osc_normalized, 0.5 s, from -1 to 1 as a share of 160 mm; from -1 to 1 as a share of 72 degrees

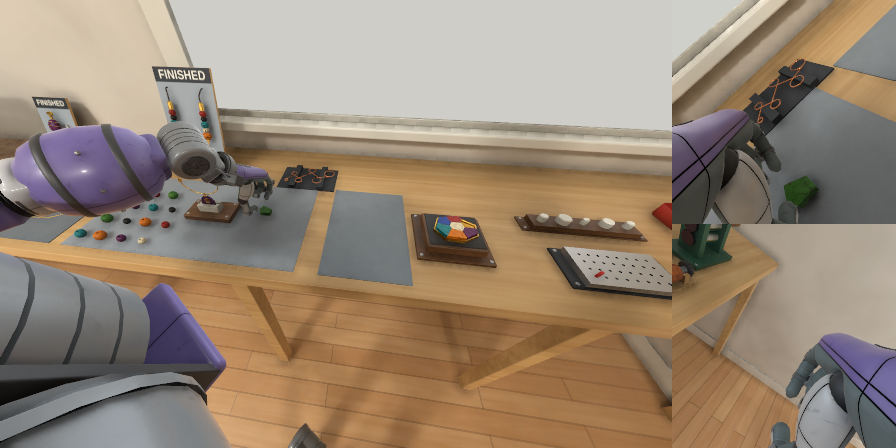R 505 -506 166, 0 0 -100, 56 -83 0, 16, tips 17 25 107, 17 69 108, 6 43 74, -10 40 66. L 369 475 21, 0 0 -100, -95 -30 0, 20, tips 17 -22 107, 17 -72 108, 6 -44 74, -10 -40 66. Base. Head 40 46. Camera 160 52 395, 54 45 -71, 64 -77 0

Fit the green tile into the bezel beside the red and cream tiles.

[0.000, 0.000, 0.000, 0.000, 0.000, 0.000, 0.65, 0.000, 0.000, 0.000, 0.000, 0.000, 0.000, 0.000, 0.000, 0.000, 0.000, 0.000, 0.000, 0.008, -0.027, -0.059, 0.000, 0.000, 0.000, 0.65, 0.002, -0.021, -0.003, 0.004, 0.019, -0.002, 0.000, 0.000, -0.007, 0.000, 0.000, -0.007, 0.000, 0.000, 0.000, 0.000, 0.000]
